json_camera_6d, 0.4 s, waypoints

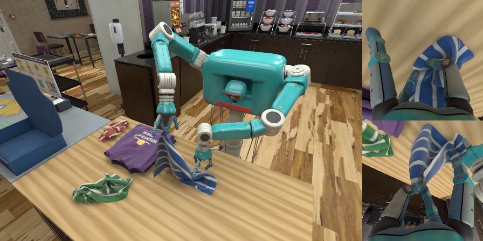R -65 44 838, -1 98 18, 80 12 -59, 0, tips 0 -7 125, 75 0 122, 0 5 127, -75 0 122. L 110 232 975, 2 83 56, 83 30 -47, 26, tips 0 20 123, 92 0 112, 0 -19 123, -96 0 108. Base. Camera 1590, -2 -83 -55
{"right": {"position": [-0.065, 0.044, 0.838], "rotation": [0.605, -0.134, 0.785, 0.796, 0.119, -0.593], "gripper": 0.000, "thumb": [0.000, -0.007, 0.125], "index": [0.075, 0.000, 0.122], "middle": [0.000, 0.005, 0.127], "ring": [-0.075, 0.000, 0.122]}, "left": {"position": [0.110, 0.232, 0.975], "rotation": [0.553, -0.473, 0.686, 0.833, 0.295, -0.468], "gripper": 0.026, "thumb": [0.000, 0.020, 0.123], "index": [0.092, 0.000, 0.112], "middle": [0.000, -0.019, 0.123], "ring": [-0.096, 0.000, 0.108]}, "base": [0.000, 0.000, 0.000]}

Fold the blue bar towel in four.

{"right": {"position": [-0.065, 0.044, 0.838], "rotation": [0.605, -0.134, 0.785, 0.796, 0.119, -0.593], "gripper": 0.000, "thumb": [0.000, 0.021, 0.104], "index": [0.076, 0.000, 0.122], "middle": [0.000, -0.039, 0.091], "ring": [-0.076, 0.000, 0.122]}, "left": {"position": [0.101, 0.261, 0.989], "rotation": [0.521, -0.484, 0.703, 0.853, 0.275, -0.443], "gripper": 0.026, "thumb": [0.000, 0.020, 0.123], "index": [0.096, 0.000, 0.108], "middle": [0.000, -0.020, 0.123], "ring": [-0.096, 0.000, 0.108]}, "base": [0.000, 0.000, -0.001]}
